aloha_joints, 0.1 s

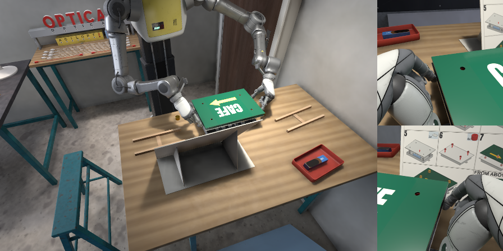R joints 14 17 -34 109 7 -64 70, 605 -57 77, 11 56 -82, 97 -22 -2, 59, tips 10 -1 134, 15 102 135, 7 47 79, -11 43 70. L joints 35 58 -52 93 79 -30 31, 668 268 76, -10 -57 -82, -99 16 1, 61, tips 10 0 133, 14 -108 135, 7 -47 78, -11 -44 70. Torso joints 830. Base. Camera 1281 -440 819, -63 30 -71, 47 88 -4
[0.607, 1.012, -0.907, 1.623, 1.383, -0.517, 0.541, 0.59, 0.010, 0.000, 0.133, 0.014, -0.108, 0.135, 0.007, -0.047, 0.078, -0.011, -0.044, 0.070, 0.239, 0.290, -0.601, 1.904, 0.116, -1.110, 1.226, 0.57, 0.010, -0.001, 0.134, 0.015, 0.102, 0.135, 0.007, 0.047, 0.079, -0.011, 0.043, 0.070, 0.830, 0.000, 0.000, 0.000]

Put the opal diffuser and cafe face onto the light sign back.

[0.604, 0.996, -0.912, 1.614, 1.366, -0.511, 0.554, 0.57, 0.010, -0.001, 0.134, 0.016, -0.108, 0.135, 0.007, -0.047, 0.078, -0.011, -0.044, 0.069, 0.233, 0.279, -0.603, 1.886, 0.104, -1.093, 1.231, 0.55, 0.010, 0.001, 0.134, 0.016, 0.101, 0.136, 0.007, 0.047, 0.079, -0.011, 0.043, 0.070, 0.830, 0.000, 0.000, -0.001]
